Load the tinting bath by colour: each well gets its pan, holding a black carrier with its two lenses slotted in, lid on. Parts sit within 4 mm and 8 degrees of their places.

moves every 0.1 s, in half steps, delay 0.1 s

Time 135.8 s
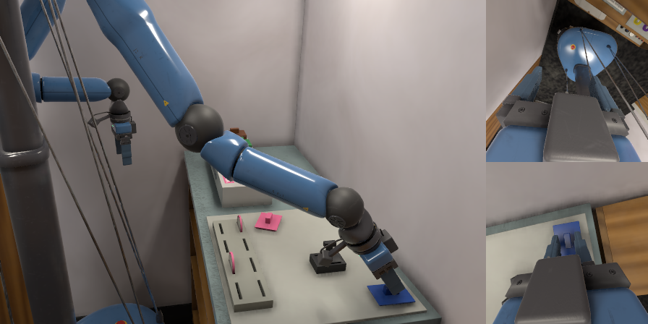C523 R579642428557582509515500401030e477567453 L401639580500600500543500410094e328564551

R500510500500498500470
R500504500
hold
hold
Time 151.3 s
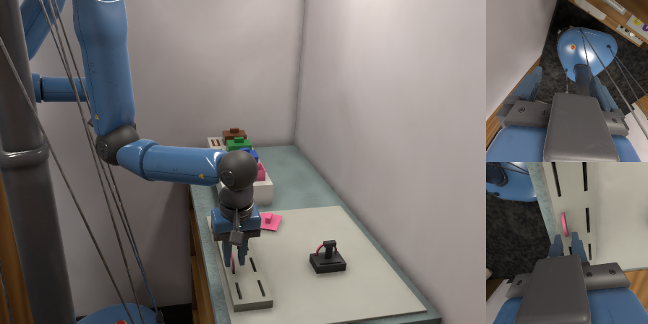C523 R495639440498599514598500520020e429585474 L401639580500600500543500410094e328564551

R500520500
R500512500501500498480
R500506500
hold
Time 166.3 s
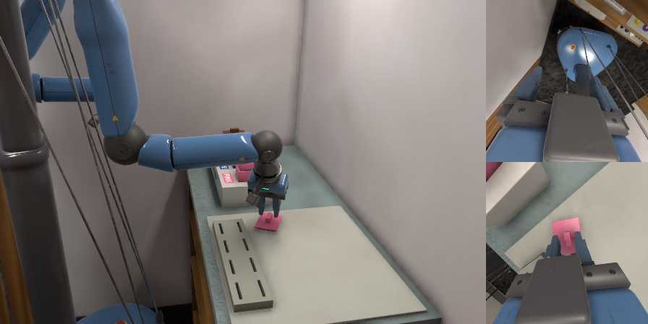C523 R518642499509594533596500473030e433584475 L401639580500600500543500410094e328564551

R498516499
R500510500500500500470
hold
hold
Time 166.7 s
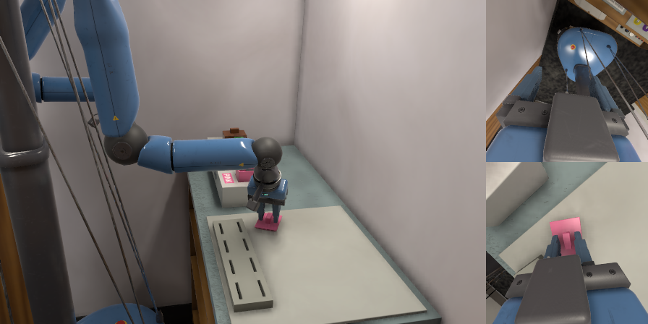C523 R519646499509594533596500473030e433584475 L401639580500600500543500410094e328564551

R500500500
hold
hold
R500498500
R500482500
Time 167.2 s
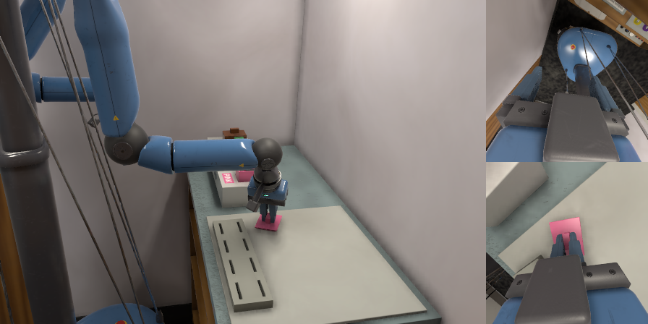C523 R519646499509594533596500473013e434584475 L401639580500600500543500410094e328564551

R499460502500502500500
R496434514500510500500
R490412531500524500500
R484410557500542500500
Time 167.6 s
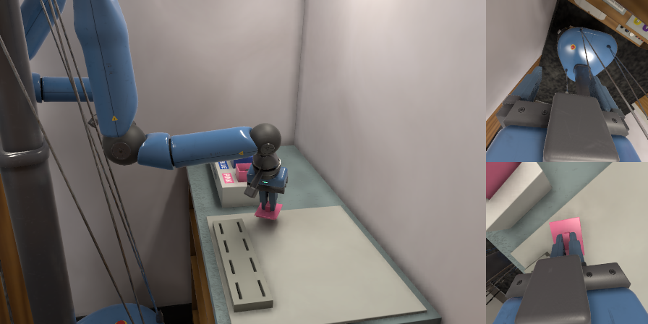C523 R518635501511594532595500467013e432585475 L401639580500600500543500410094e328564551

R477420580500560500500
R472440591502570501500
R471468593502574501500
R475486594502576501500
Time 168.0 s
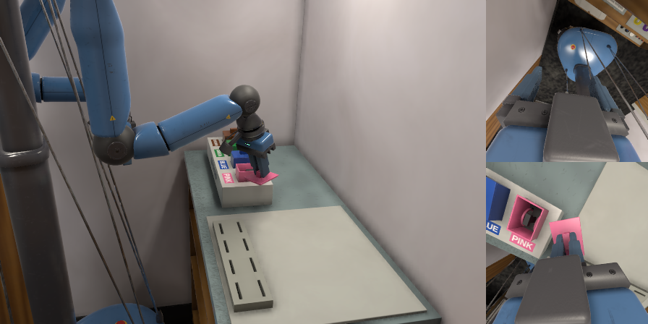C523 R513620518525594523570499428013e427585475 L401639580500600500543500410094e328564551

R475492594503574499500
R477494586503568499500
R482496560502548501500
R489500532502526501500
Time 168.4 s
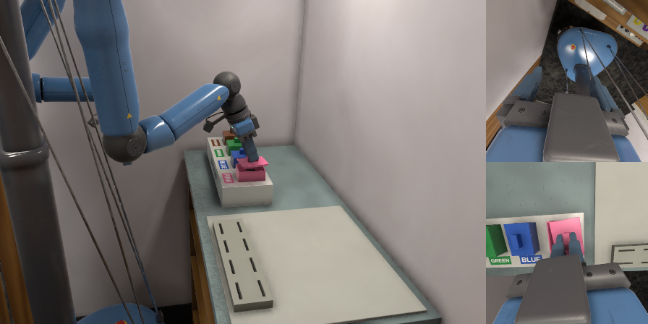C523 R508618538534594508525499403013e432584478 L401639580500600500543500410094e328564551

R495506511
R500508500
R501506498
R501502498
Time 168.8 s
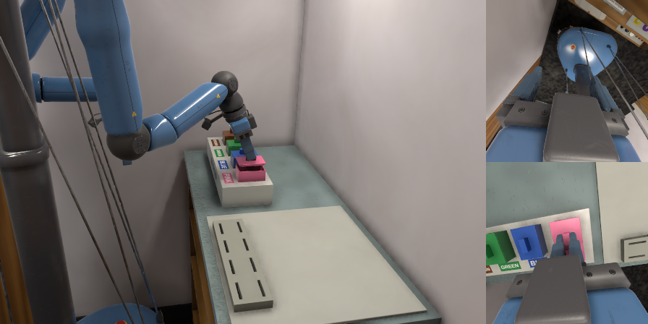C523 R507619540534594506518500402013e433584481 L401639580500600500543500410094e328564551

hold
hold
R500506500499500502500
R500512500
